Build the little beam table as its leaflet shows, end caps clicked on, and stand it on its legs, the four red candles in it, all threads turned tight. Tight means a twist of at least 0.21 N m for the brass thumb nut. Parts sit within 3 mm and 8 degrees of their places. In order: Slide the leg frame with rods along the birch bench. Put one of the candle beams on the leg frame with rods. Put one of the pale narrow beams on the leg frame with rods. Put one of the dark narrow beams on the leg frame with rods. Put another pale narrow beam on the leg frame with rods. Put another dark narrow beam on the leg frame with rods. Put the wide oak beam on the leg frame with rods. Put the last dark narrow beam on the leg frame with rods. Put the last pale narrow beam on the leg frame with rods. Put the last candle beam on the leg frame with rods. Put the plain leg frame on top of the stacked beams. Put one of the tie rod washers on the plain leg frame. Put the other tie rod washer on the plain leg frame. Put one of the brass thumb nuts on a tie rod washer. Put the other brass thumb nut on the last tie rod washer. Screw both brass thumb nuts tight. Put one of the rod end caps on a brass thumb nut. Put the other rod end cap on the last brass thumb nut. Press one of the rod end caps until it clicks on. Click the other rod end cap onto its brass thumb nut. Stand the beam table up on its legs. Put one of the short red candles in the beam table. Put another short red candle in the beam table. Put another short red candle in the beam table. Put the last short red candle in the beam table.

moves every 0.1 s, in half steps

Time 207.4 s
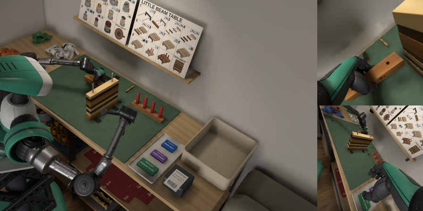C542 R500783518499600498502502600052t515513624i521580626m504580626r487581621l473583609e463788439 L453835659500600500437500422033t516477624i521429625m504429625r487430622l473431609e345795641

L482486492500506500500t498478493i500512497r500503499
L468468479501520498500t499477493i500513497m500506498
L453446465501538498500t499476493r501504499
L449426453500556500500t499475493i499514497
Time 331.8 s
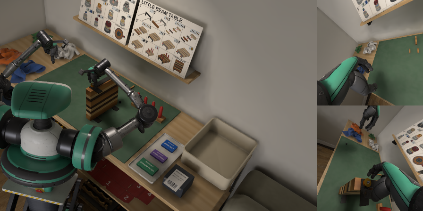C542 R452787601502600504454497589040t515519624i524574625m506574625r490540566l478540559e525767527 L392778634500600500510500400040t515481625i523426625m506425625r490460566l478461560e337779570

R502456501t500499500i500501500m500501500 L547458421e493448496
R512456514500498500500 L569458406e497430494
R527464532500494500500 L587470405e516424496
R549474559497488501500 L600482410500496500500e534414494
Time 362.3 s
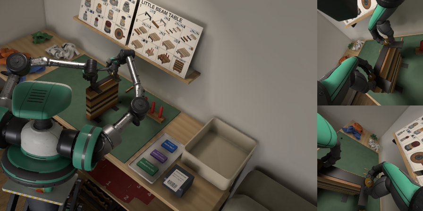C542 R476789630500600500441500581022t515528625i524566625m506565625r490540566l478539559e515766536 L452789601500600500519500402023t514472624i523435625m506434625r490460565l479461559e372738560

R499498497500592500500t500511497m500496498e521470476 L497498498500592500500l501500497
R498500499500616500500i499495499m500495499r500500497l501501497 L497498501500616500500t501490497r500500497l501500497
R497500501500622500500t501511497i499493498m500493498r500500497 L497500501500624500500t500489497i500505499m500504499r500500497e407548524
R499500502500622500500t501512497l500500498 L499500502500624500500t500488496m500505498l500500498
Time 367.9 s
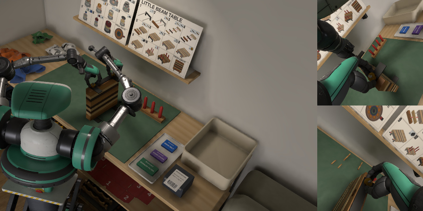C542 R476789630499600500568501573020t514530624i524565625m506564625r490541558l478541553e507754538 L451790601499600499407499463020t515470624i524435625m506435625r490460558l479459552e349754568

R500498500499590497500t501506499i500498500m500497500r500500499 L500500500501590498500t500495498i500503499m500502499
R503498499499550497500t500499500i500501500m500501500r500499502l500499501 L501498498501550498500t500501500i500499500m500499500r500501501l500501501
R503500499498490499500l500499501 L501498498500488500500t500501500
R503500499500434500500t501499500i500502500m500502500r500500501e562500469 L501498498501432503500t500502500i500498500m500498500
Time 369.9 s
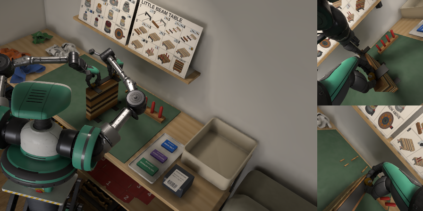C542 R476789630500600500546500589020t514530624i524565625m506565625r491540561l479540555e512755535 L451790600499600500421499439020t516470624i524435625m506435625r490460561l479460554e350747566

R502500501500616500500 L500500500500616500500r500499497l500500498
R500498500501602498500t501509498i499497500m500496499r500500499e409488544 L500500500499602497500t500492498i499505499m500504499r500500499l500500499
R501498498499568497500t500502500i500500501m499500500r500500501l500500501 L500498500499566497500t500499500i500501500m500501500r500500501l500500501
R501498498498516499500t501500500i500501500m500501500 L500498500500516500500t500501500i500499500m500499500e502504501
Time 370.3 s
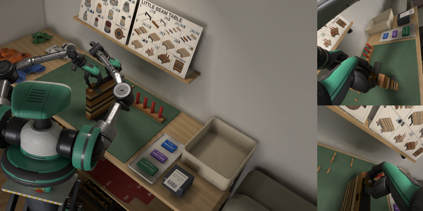C542 R476789630501600500587499549022t513528625i524565626m506565626r491540560l479540554e496752543 L451790601500600500400500493022t517471625i524435626m506434625r490460560l479460554e351760570

R503500499499454502500t501499500i500502500m500502500e542500481 L503498499500454500500t500501500i500498500m500498500e483458485
R504500498499410502500t501499500i500503500m500503500r500500501 L504500498500410500500t499502500i500498500m500498500r500500501
R502498497500390500500t500498500i500504500m500503500 L502496497501390498500t500502500i500497500m500497500e493416465
R500502496500386500500i500502500m500503500 L502502497500388500500t500503500m500498500
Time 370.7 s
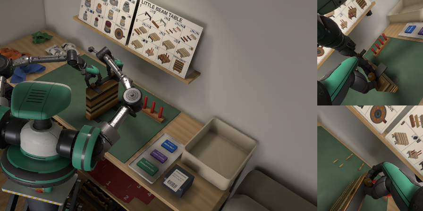C542 R476789630501600500545500589028t514526625i524569625m506568625r491540561l479540555e508754537 L451790600500600499421500439027t516474625i524432626m506431625r490460561l478460554e349749566

R500500500499384502500t500497500r500500501l500500501 L502500501500386500500i500498500e546422465
R502500501499382502500t501498500r500500502l500500502 L502500501500382500500r500500502l501500502
R501498503501382503500t501505500i500496500m500495500r499500505l500499505e524536491 L500498500502382501500t499494500i499506500m500504501r500500505l500501505
R500498500502382504500 L501498498502382501500
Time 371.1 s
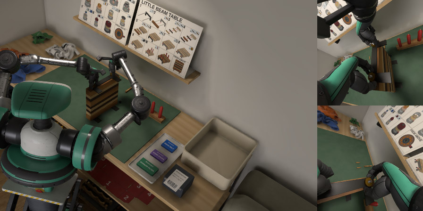C542 R476789630501600499468501595026t515527625i524567625m506567626r490540564l479539558e517761533 L451789601501600499488499401026t515473625i524433626m506432626r490460564l479461558e361736560

R498496499502406504500i500495500m500495500 L501498498502406501500m500505500l500500503
R498502499501448503500t500503499i499499500m500499499 L499504497500448500500t500496499i500502499m500501499
R497500501502482501500t500507498i499497499m500496498r500501499l501501499 L498502499499484502500t502492498i499505498m500503498r500499499l501499499
Rt501512496i499494498m500494497r500500497l501500497 Lt502490497i499505498m500504498r500500497l501500497
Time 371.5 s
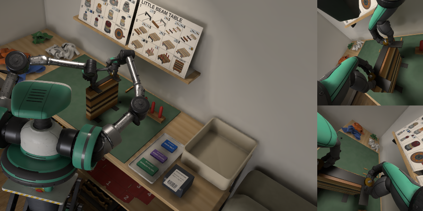C542 R476790630500600501439500579022t515529624i524566625m506565625r490540565l479539559e515765535 L451790601500600500521500402021t514471625i524435625m506434625r490460565l479461559e372733557

R498498499t501514496i499493498 Lt502491498l501500497
R500498500500508500500t501514496m500494498r500500497l501500497 L500498500500508500500t502490497i499506498m500505498r500500497
R498498499498546499500r500500497l501501497 L500500500500544500500t502490497i499507498r500500497l500500498
R498498499498588499500 L497500501500586500500l500500498
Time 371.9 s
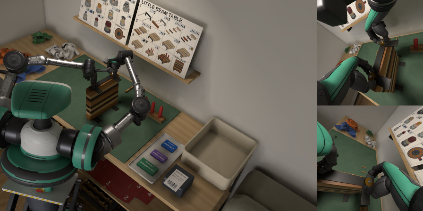C542 R476790630500600500455500589020t514530624i524565625m506565625r490540562l479540555e516764534 L451790601500600500503500400021t515471624i524436625m506435625r491460561l479461556e370734558

R498498499500612500500r500500497l500500498 L497498501500612500500t501491498i499505499m500503499r500500497l500500498e401530525
R497500501500616500500r500501497l500500498 L498498499500618500500t501490497r500500497l500499498
R499500502500616500500e460458516 L500498500500616500500t499489497i499506499m500504499l500499498
R500500500500616500500 L500500500498614499500t499488497i499508498r499499498l500499498
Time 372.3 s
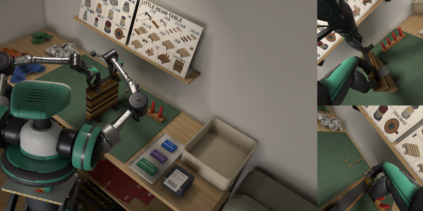C542 R476790630500600500531500595020t513530624i524565625m506565625r490541559l479540553e514757534 L451790601499600500431499428021t517470624i524435626m506435625r491460558l479460553e352742564

R502498501500616500500r500501498l500501498 L500500500498612499500t499492498i499506498m500503499l500499498e471574529
R502500501500614500500 L500500500500612500500t499492498r500499499
R500498500499596497500t502508498i499497499m500496499r500500499l500500499 L500500500501596498500t499495499i499503499m500502499
R501500498498560499500t501501500i500501500m500499500r500499501l500499501e437494528 L501500498501562498500t500499500i500501500m500501500r500500501l500501501
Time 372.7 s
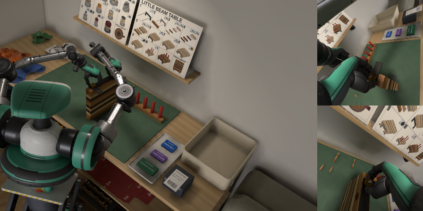C542 R476789630501600500585499553021t511529624i524565625m506566625r490541557l478540552e499753542 L451790601500600500401500489021t517471624i524435625m506435625r490459557l478459551e350756569

R501500498498508499500t501499500m500501500 L501498498500508500500t500501500i500499500m500499500r500501501e500500500
R502498497500450500500t502499500i500502500m500501500r500500501 L502498497500448500500i500498500m500498500e485450482
R502500497500408500500t502499500i500503500m500502500 L502498497500408500500t499502499i500498500m500497500
R502498497499390502500t501498500i500503500m500503500 L501498498500390500500i500497500m500497500
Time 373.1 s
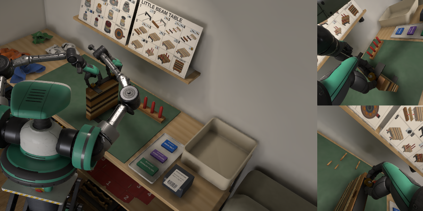C542 R476789630501600500560499580026t513527624i524567625m506567625r490541558l478540553e504753539 L451789600500600499412500453026t516473624i524433625m506432625r490460558l478460553e349750567

R501500498499386502500i500502500e578526458 L501500498500388500500t500503500i500497500m500497500e527416462
R500500500501384503500t501497500r500500501l501500501 L502500501502384501500i500497500
R500500500501382503500t502501500i500501500m500499500r500500506l501499504 L502500501502382501500t499501500i500501500m501500500r500500504l501501504
R500498500501380503500t502505500i500497500m500495500r500500508l501499507 L501500498502382501500t499495500i500505500m500504500r500500508l501501507e594450467
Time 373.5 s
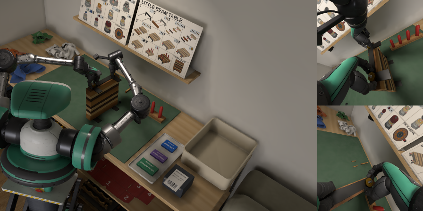C542 R476790629501600499486501599028t514525624i524569625m506569625r490540562l479539555e516759533 L451790600500600499471499404030t516475624i524431625m506430625r490460560l479461555e357736560

R502498501502382501500l500500506 L500500500502382501500t499495500
R499498502503406502500i500496500m500495500 L500498500502408501500i500505500m500504500
R497500501501444503500t500499500i500496501m500500499 L501498498502446501500t500501500i500501500e558494485
R497500501499478502500t500504499i499500500m500498499 L498498499500478500500t501495499i499503499m500502499r500499499
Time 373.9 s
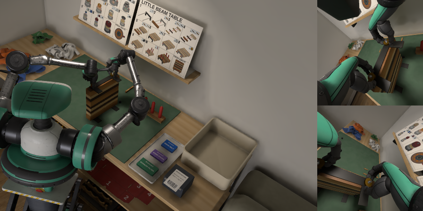C542 R476790630500600500436500577024t515527625i524565626m506566625r490541566l479539560e515765536 L452790601500600500524500403024t515473624i524434626m506433625r490460566l479461560e373731556

R498498499500494500500t500510497i499498499m500497498r500500498l500500498 Lt501489497i499505498m500504498r500500497l500500498
R498498499500528500500t501516496i499496498m500493498r500500497e513486487 L498500499499526502500t502485496i499506498m500506498
R500498500500572500500t501515496l501500497 L500500500499572502500t501487496i499507498r500500497l501500497
R498498499500606500500r500500497l501501497 L498498499500606500500t501487496m500506498r500500497l501499497e401518525
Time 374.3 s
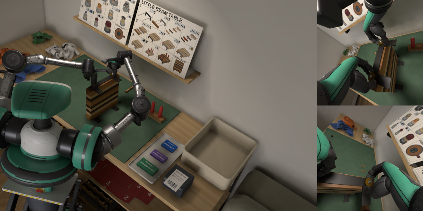C542 R476790630500600500461500592021t513529624i524565625m507566625r490541564l479539557e516763534 L451790601500600500496500400021t517470624i524435625m506435625r490460563l479461557e369732557

R497500501501616498500t503512497r500500497 L498498499500618500500r500500497
R497498501501618498500t505513497i499495499m499492497l500500498 L498498499500618500500t498487496r500500497l500500498
R499500502500616500500t507513497r500500497l500500498 L500500500500616500500i499508498r500500497l500500498e430566533
R500500500500616500500l500500498e432464536 L500498500500614500500t496488497l500500498e453582537
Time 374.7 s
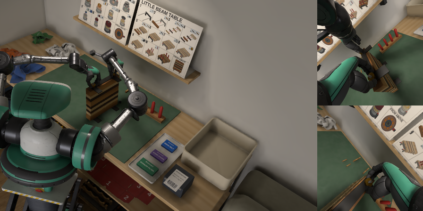C542 R476790630499600500538500593020t512530624i524565625m506565625r491541560l479540554e513756534 L451790600499600500425500434020t520469624i523436625m506435625r491460559l479460554e351741563

R500500500498614499500r499500497l500501498 L499498502498612499500t494488496r500499497l500499498
R497498501499612497500t506512497i499496499m500494498 L498500503498610499500t495490497i500505499m500505498r500499498
R497500501499584497500t502504499i499497499m501500500r500500499 L498500503499582497500t499496499i500498501m500502500r499500500
R500500500499544497500t498497500i500498499m500506502r501500502l500499501 L501500503498544499500t502501500i501494501m500498500r500501502l500501501
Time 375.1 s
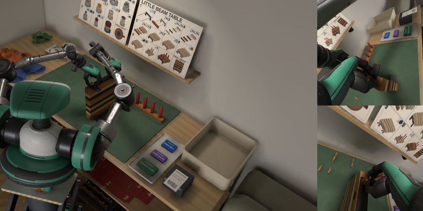C542 R475789630500600501586499551016t513532624i523566625m506560624r490540558l478541553e497752542 L451790600501600500400501491017t520470624i523440624m506436624r490460558l479459552e350757569

R504500500498482499500i500499500m500507502 L504500500499482502500t501501500i500494501m500496501
R505502499497430501500t499496500i500502500m500506501r500500501e565500469 L505500499499430502500t499502500i500495500m500496500e483446478
R504500498499396502500t500496500i500503500m500504500 L504500498500396500500t498502500i500496501m500496501
R500498496499388502500t500496500i500504500m500505500 L501498498500388500500t499502500i500497500m500498500
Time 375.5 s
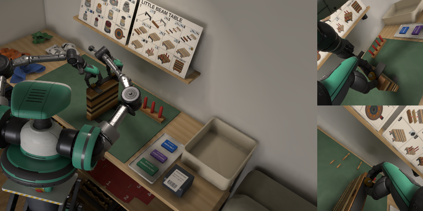C542 R476790630500600500553500585026t512526624i524568625m506568625r491540560l478540554e506753538 L451790601500600499416500446026t520472624i523432625m506431625r491460559l479461554e349749566

R498498499502386501500t501497500m500503500e573528459 L501500498500386500500e539420465
R497500501502384501500t501498500i500501500r500500502l501500502 L500500500500384500500
R500498500501382503500t503503500i500498500m500498500r500500506l501499506 L500500500500382500500t495498500i500499500m500502500r499499507l500500506e586436465
R502498501499382502500t503505500i500496500m500496500 L500500500500382500500t495496500m500504500
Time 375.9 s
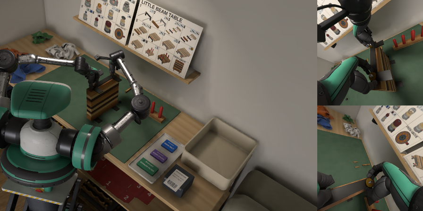C542 R476789630501600500478501597028t513526624i524569625m506569625r491540564l479539558e517759532 L451790601501600499478500402027t518473624i523431625m506432625r490460563l479461556e359735560

R502498501501388503500i500496500m500496500 L501498498502388501500
R499500502502420501500i500496500m500496500 L500500500502422501500t499501500m500504500r500500502
R499502502502458501500t500501500i500501500m500499500 L500500500499460502500t501497499i500501500m500499500
Rt499506498i500498499m500498499r500500499l500501499 L498500499497486501500t502492498i500503499m500501499r500500498l501500499
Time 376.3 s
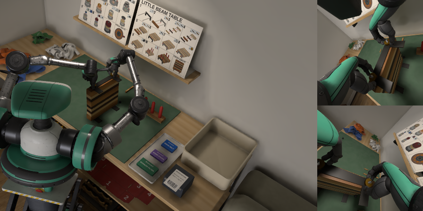C542 R476790630500600500436500577024t516527624i524566625m506566625r491540566l479539560e515765536 L451790601501600500524500403026t514474624i523431625m506435625r490460566l478461559e373732556

R498500499500504500500t499512497i499496499m500496498r500500497l500500497 L498500499497502501500t502486497i500505499m500503499r500500497l501500497e502496497
R500500500500546500500t500513497i499494499m500495498l501500497e517482482 L500500500500544500500t502485496i499506499m500504498r500500497e462498505
R500500500500588500500t500512497m500494498r500500497l501500497 L502500501500586500500m500504499r500500497
R500500500500612500500t501512497i499495499m500493498r499500497l501501497 L499500502500612500500r500500497l501500498
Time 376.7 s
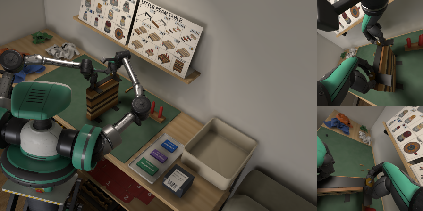C542 R476790629501600500469500595021t512530624i524564625m506567625r491540562l479539556e517762533 L451790600500600500488500401020t515469624i523432625m506437624r490460563l479461557e366733558

R499500502500618500500t503512497m500492498 L499500502500620500500i500506499l501500498e403544531
R501500503500618500500t505512497r500500497l500500498 L502500501500618500500t499489497i500507498r500500497l500500498
R502500501500616500500t507512497r500501497l500500498 L505498499500616500500t497489497i500508498l500500498
R504500500500594500500t502507499i500499500m499496499r500500499l500500499e443470529 L505500499498594499500t500495499i500505499m500499500r500500499l500500499
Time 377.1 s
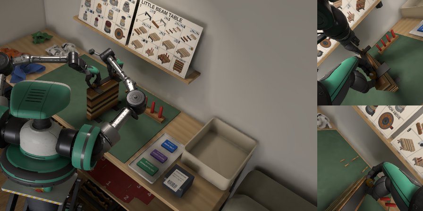C542 R476790630500600500545500589020t512529624i523562625m507567626r490541559l479540553e512755535 L451790601499600500421500439018t516468623i524431625m506439623r490460560l479460554e350743564

R503500499500556500500t498501500i500501501m499500500r500500502l500500501 L503500499499556497500t502501500i499501500r500500501l500500501
R501500498500502500500t497499500i500503501m500501500r500500502 L502500497500502500500t503503500i499500500m500498500
R502500497498444499500t498499499i500503500m500502499 L502500492499444502500t502503500i500499500m500498500e517454480
R505498496498404499500t499498499i500503499m500502499 L505500491499404502500t501503500i500498500m500497500e538428467
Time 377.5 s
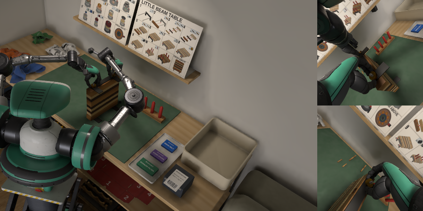C542 R475790630501600499536500593024t511527624i523565625m507568625r490541561l479540555e510754536 L451790601500600499427499432023t517471623i523430626m506436623r490460561l479460555e349745565

R505498496500384500500i500503500m500503500 L504500493502384501500e564426463
R501498498502380501500t504503501i500498501m500497501r500500505l500500505 L504498498502380501500t498500501i501503500m501497502r500500505l500501505e585440467
R500498500501380503500i500501500m500496500 L499500502502380501500t498498501i501505500m501497502
R499498502501388503500i500501500m500495500 L496500502502388501500t498497501i501506500e603470471
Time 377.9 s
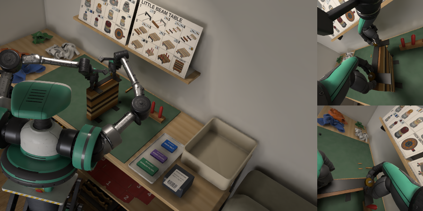C542 R476790629501600499459501591024t514528625i524567626m506567626r490540565l479539559e517761533 L452790600501600499497499400025t515472624i524433626m507432625r490460565l478461559e364733558

R499498502502426504500i500497499m500499499 L497498501502424501500t499501500i500506500
R499498502503468502500t500507498i500493499m500497499r500500499l500500499 Lt500495499i499502499m500503499l501499499
Rt499514496i499491498m500495498r500500497l501500497 L496498500502492501500t501490497i499504498m499506498r500500498l501499498
Rt499511497i499495499m500497499 Lt502489497r500500497l501500497
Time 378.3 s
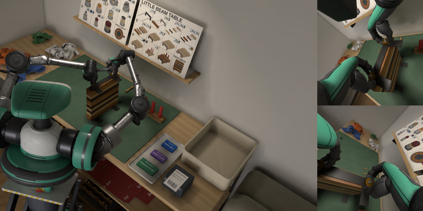C542 R476790630500600500439500579021t515529625i524564625m506566625r490540564l479539558e515764535 L452790600501600500520500402022t515470624i524433625m506434625r490460565l479461559e373732556

Rt499511497i499494499m500496499r500500497l501501497 Lt501493498m500503499l501500497
Rr500500497l501500498 Lt501493498i499505499m500503499r500500497
Rt499510497l500500498 Ll500500498
Rt499505499i500497499m500498499r500500499l500500499 Lt501496499i499502499m500502499r500500499l500500499
Rt500499500i500501500m500501500r500500502l500500501 Lt500499500i500499500m499500500r500500501l500500501
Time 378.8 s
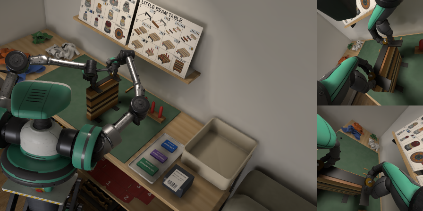C542 R476790630500600501439500579022t515529625i524565626m507566625r491540561l479540555e515764535 L451790600500600500520500402022t515470624i524433625m506434625r490460562l479461555e373731556

Rr500500502 Lt500501500m500499500r500500502
Rt500499500i499502500m500502500 Lt500501500i500498500m500498500
Rt500498500i500503500m500503500 Lt500502500i500498500m500497500
R498500499t500497500i500504500m500504500 Lt500503500i500496500m500496500
Rt500494500i500506500m500505500r500500502l500500502 Lt500504500i500497500
